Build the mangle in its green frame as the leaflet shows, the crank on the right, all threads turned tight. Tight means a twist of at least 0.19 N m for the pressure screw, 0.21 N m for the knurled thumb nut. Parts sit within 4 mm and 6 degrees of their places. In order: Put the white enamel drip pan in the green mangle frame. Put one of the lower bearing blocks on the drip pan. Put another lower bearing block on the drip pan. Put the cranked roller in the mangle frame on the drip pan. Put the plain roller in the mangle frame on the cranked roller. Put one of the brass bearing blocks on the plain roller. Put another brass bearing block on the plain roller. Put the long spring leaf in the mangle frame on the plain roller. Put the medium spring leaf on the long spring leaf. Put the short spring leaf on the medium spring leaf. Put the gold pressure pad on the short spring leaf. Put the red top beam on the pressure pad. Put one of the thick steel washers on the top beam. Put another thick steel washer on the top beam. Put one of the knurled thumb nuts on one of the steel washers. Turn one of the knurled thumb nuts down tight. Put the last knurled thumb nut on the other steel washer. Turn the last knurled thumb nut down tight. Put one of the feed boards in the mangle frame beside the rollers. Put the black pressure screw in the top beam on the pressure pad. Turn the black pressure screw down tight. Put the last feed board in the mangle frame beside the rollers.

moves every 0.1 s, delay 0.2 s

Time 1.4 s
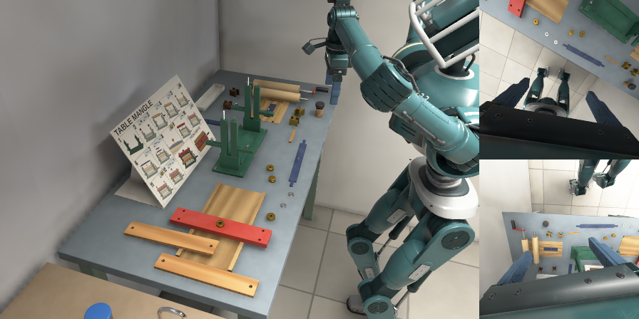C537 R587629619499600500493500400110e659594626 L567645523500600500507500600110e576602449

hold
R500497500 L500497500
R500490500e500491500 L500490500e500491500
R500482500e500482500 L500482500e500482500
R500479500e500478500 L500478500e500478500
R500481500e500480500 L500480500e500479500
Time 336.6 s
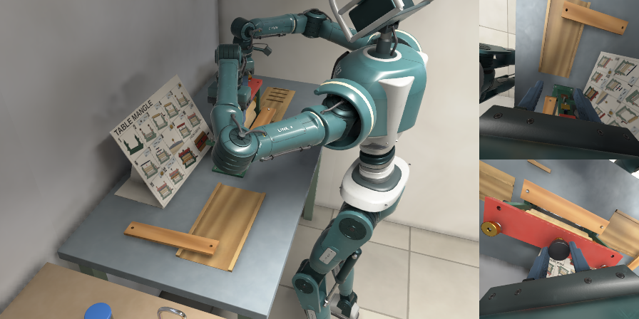C537 R501670577497600500530501405038e565627619 L493663504500600501406499534060e496629432

R500500499499553500500e500494499
R500500499499554500500
R500500499499555500500
R500500499498556500500
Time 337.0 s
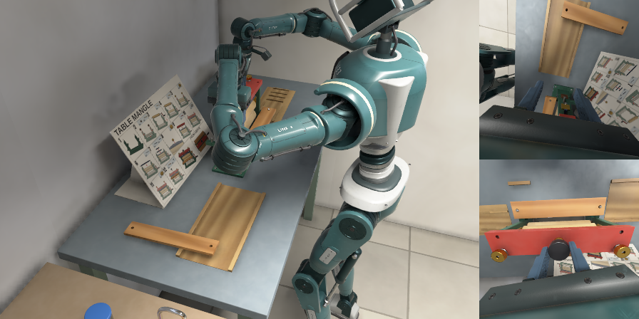C537 R501670577497600501475500403038e565625618 L493663504500600501406499534060e496629432

R500500499498555501500
R500500499499556501500
R500500499499556501500
R500500499499555501500
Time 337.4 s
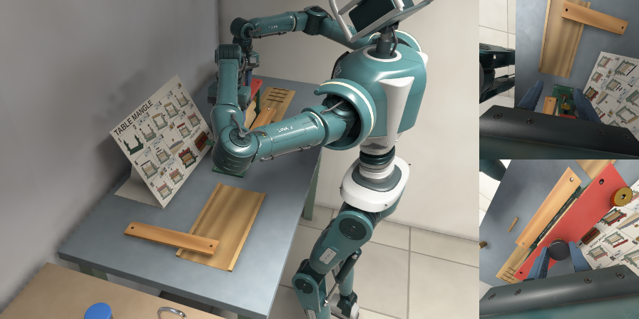C537 R501670578498600501412498453038e565624618 L493663504500600501406499534060e496629432

R500500499499555501500
R500500499499555501500
R499500499499555501500e502492500
R499499499499555501500
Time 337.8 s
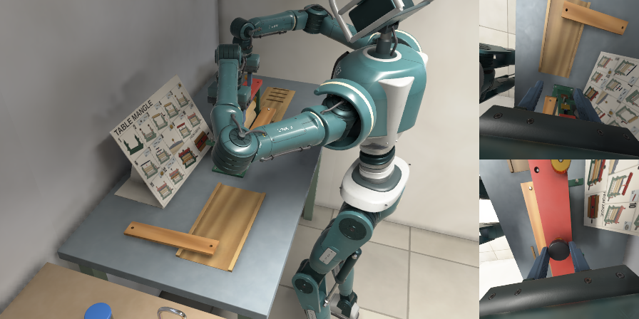C537 R501670578498600501406498534038e565623618 L493663504500600501406499534060e496629432

R499499499500555501500
R499499499500555501500
R499499499499556501500
R499499499499555501500
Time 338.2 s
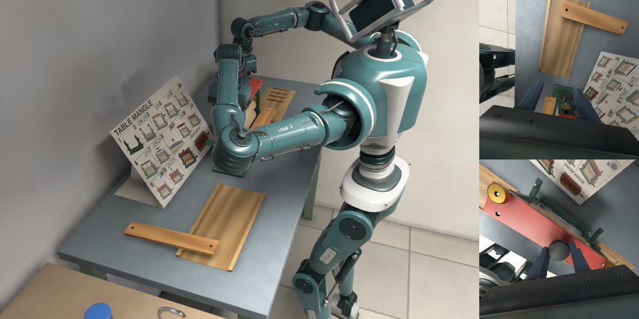C537 R501670577497600500461499592038e566620618 L493663504500600501406499534060e496629432

R499499499499556500500
R499499499499555500500
R499499499499555500500
R499499499499555501500
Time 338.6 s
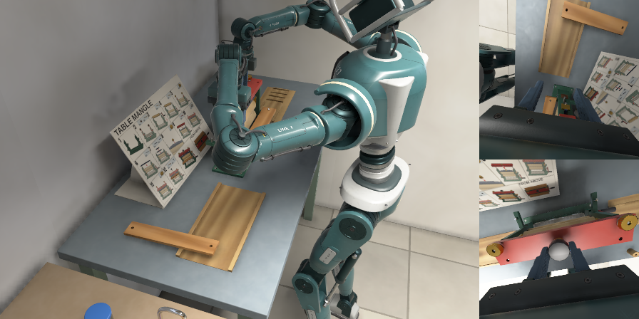C537 R501670577497600501542501591038e566617617 L493663504500600501406499534060e496629432

R499499500499555501500
R499499500499555501500
R499499500499555501500e502489497
R500499500499555501500
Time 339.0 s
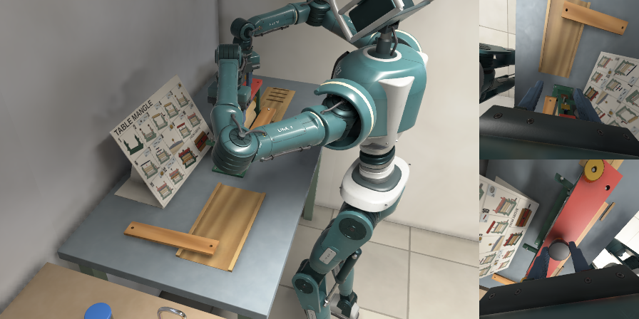C537 R501670577498600501595502531038e567615616 L493663504500600501406499534060e496629432

R500498500499555501500
R500498500500551500500
R500498499500530500500
hold
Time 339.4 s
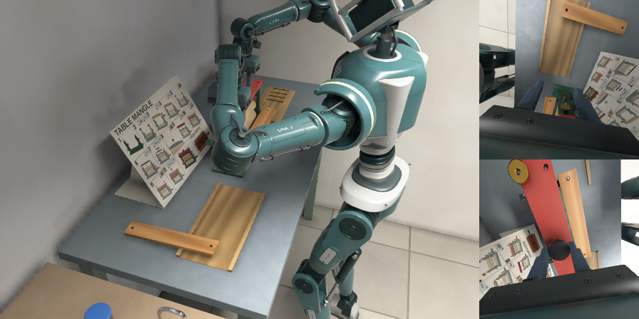C537 R501671577497600500587502451038e567611615 L493663504500600501406499534060e496629432

R500498499500501500500
hold
R500498500500500500510
R500498500500500500509
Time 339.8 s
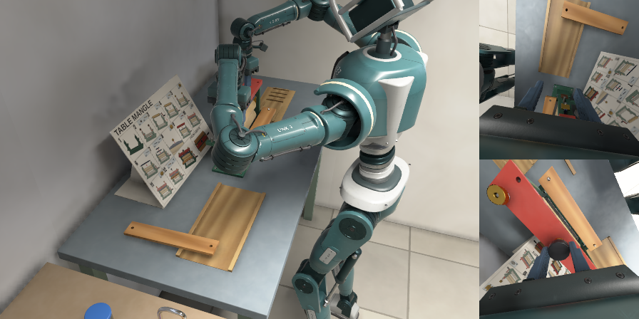C537 R501671577497600500571502430038e567609614 L493663504500600501406499534060e496629432

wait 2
R500501500
R500502500
R500502500500495500500
R500501500500477500500
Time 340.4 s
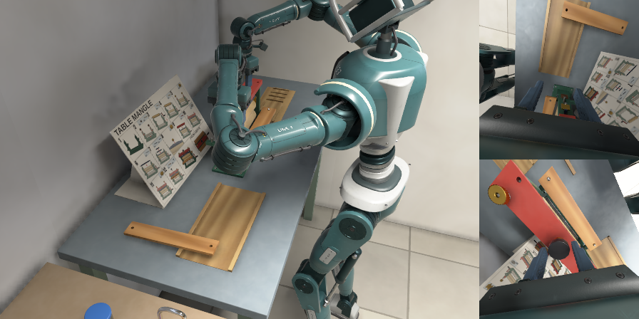C537 R501670577497600500571502430047e567609614 L493663504500600501406499534060e496629432

R501501500500459500500
R501501500500452500500
R500500500500451501500
R500500500501450500500
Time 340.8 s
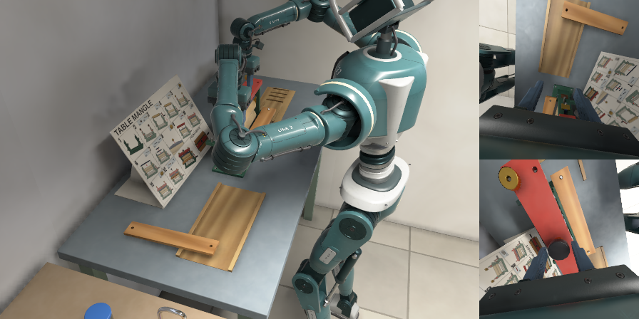C537 R501671577497600500590502456047e567611615 L493663504500600501406499534060e496629432

R500500500501449500500
R500500500500450500500
R500500500500450500500
R500500500500450501500
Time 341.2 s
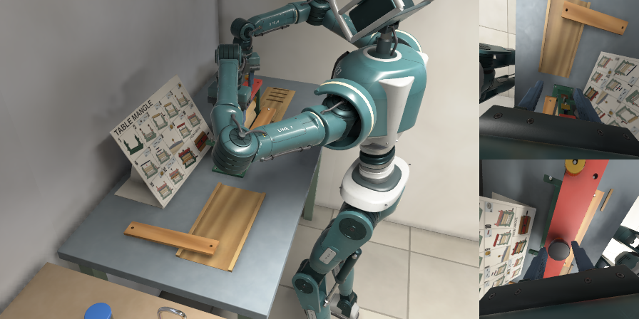C537 R501671577497600500596502530047e567615616 L493663504500600501406499534060e496629432

R500500500501450501500
R500500500501449500500
R500500500500450500500
R500500500500451500500
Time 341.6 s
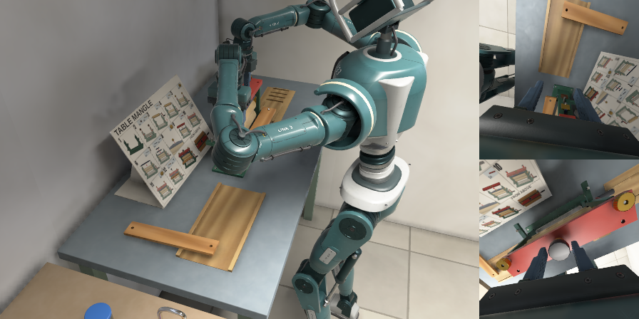C537 R501671577497600500550502587047e566618618 L493663504500600501406499534060e496629432

R500500500500450500500
R500500500501449500500
R500500500501450500500
R500500500500450500500
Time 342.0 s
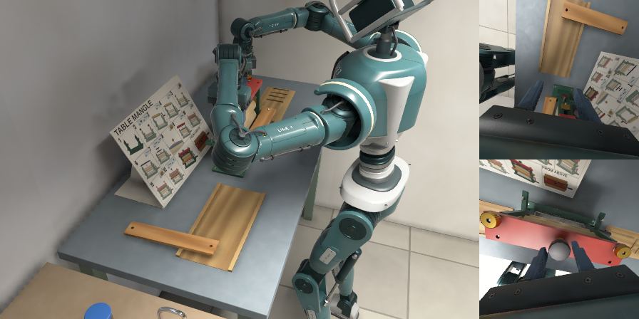C537 R501671577497600500477500597047e566620618 L493663504500600501406499534060e496629432

R499500500500450500500e500501500
R500500500500450500500
R500500500500455500500
R500500500500473500500
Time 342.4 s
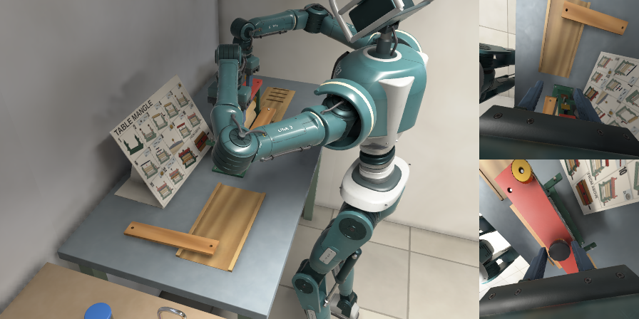C537 R501671577497600500416498554047e566622618 L493663504500600501406499534060e496629432

R500501500500491500500
R500500500
hold
hold
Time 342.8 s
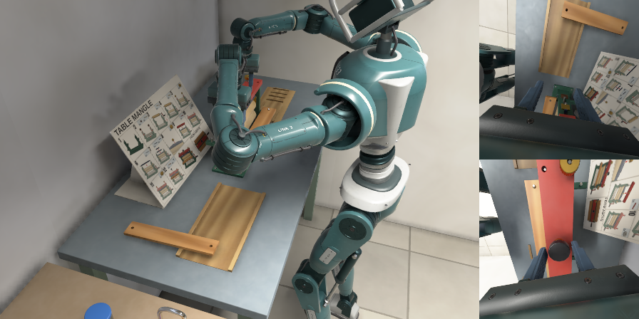C537 R501671577497600500401497514047e565623618 L493663504500600501406499534060e496629432

R500500500500500500479
hold
hold
hold
hold
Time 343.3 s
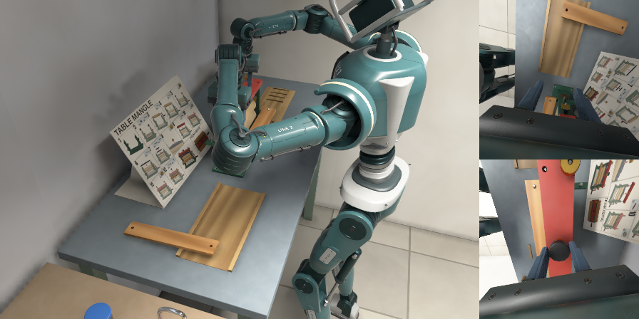C537 R501670577497600500401497514039e565623618 L493663504500600501406499534060e496629432

R500500500500514500500
R500500500500535500500
R500500500500548500500
R500500500500551500500
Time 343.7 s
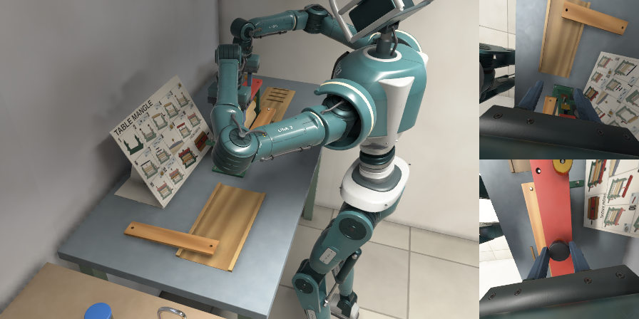C537 R501670577497600500404497529038e565623618 L493663504500600501406499534060e496629432

R500500500500552500500
R501500500500553500500
R501500500499553500500
R501500500499551500500
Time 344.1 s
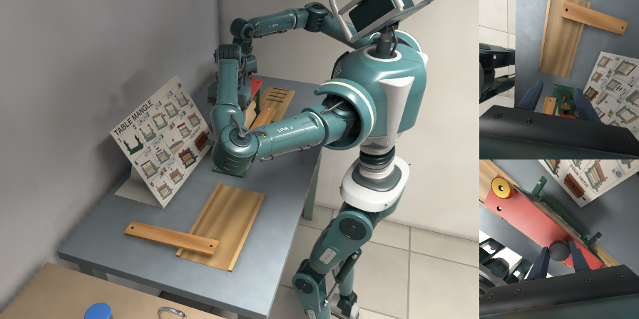C537 R501671577497600500452498588038e566621618 L493663504500600501406499534060e496629432

R501500499499552499500
R501500499499552499500e501490497
R501500499499552500500
R501500499499552500500
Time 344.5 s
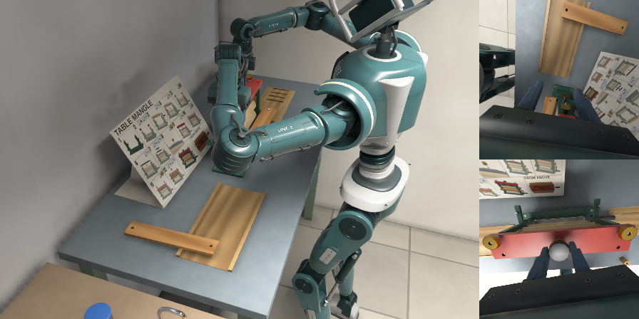C537 R501671578498600501528500596038e566619617 L493663504500600501406499534060e496629432

R501500499499552500500
R501500498499552500500
R500499498499546500500
R500499498499535501500
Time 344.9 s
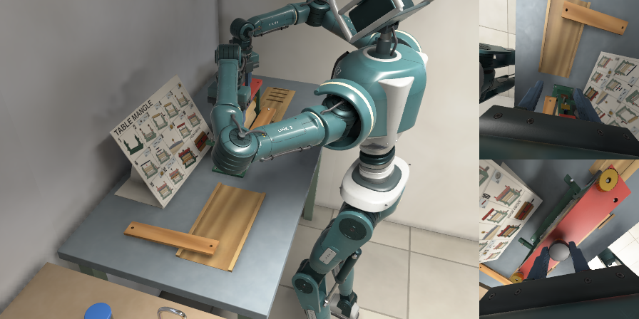C537 R501671578498600501588501548038e567615616 L493663504500600501406499534060e496629432

R500499498499528501500
R500499498499527501500
R500499498499520501500
R500499498499510501500
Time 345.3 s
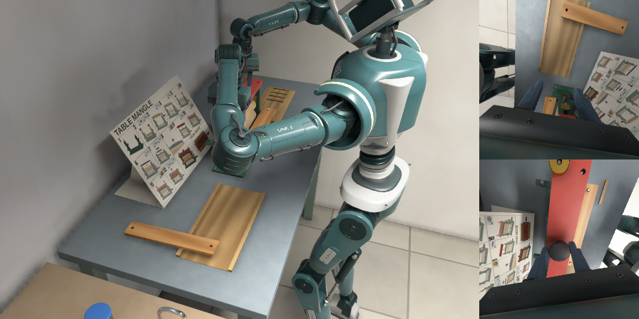C537 R501671578498600500600502499038e567613616 L493663504500600501406499534060e496629432

hold
hold
R500499499500501500512
hold
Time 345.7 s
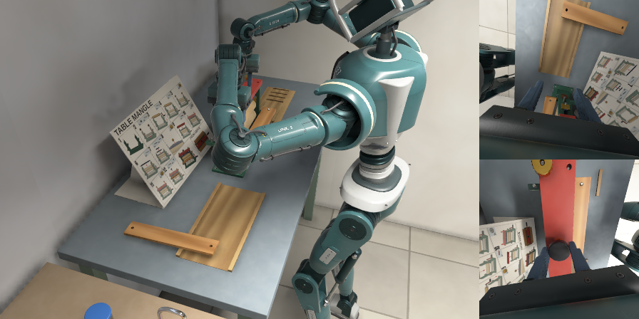C537 R501671578497600500599502486038e567613616 L493663504500600501406499534060e496629432

hold
hold
R499499500 L498502499500499500516
R500494500 L489510494500492500500
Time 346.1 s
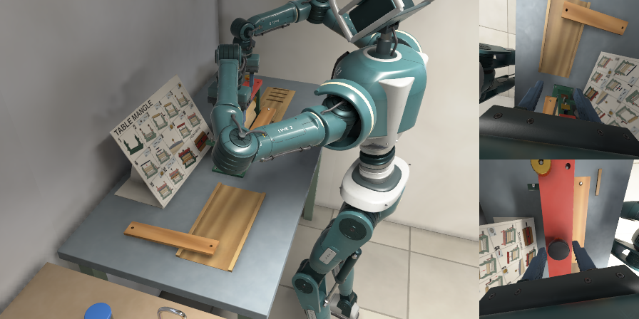C537 R501671577498600500599502486050e567612616 L493663504500600501406499534060e496629432

R502486500 L479519488499485501500
R507477504500499500500 L468528482499477501500
R516473510500497500500 L462533479499472501500
R530481520500491500500 L460534479499471502500
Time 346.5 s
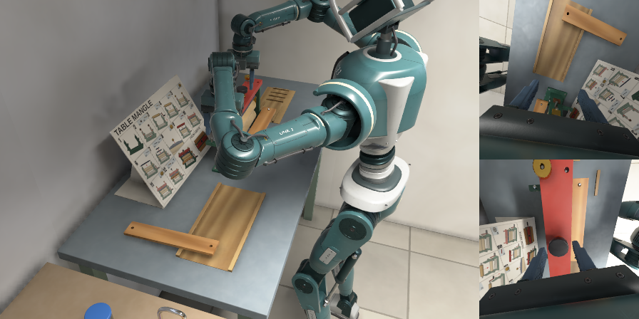C537 R502666577497600500599503486050e568611616 L486668501499600500402499519076e498631429

R543492527500485500500 L461534479499472502500
R548499531500484500500 L460535479499472501500
R549501531500484499500 L458537478499471501500
R548502530500485499500 L458537477498471502500
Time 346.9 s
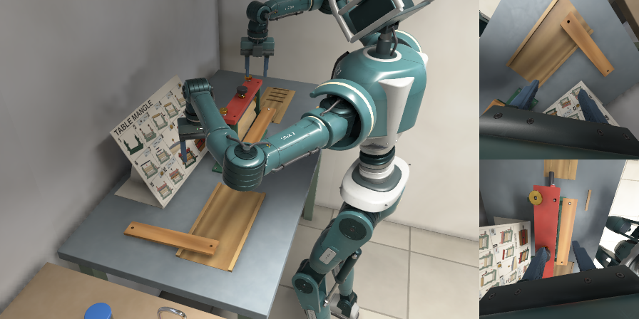C537 R516660587497600500600503501050e579607625 L469683492498600498403498476076e501636425

R548502530500486499500 L458536477498472502500
R549501531500486499500 L460535479498472501500
R550501531500486499500 L460535479498471501500e488505515
R549502530500486499500 L460535479499470501500e486505519
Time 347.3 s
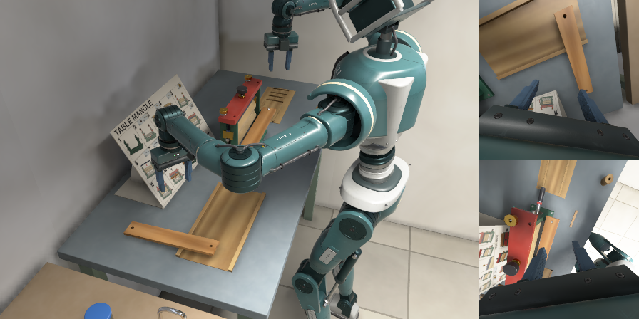C537 R537660600497600500597503523050e600610638 L450699482499600495422496437076e500638426

R548502530500485499500 L461535480499471501500
R548501531501485499500 L468536484499477500500
R546501530501486499500 L477533490499484501500
R539501525500488499500 L488527495499491501500
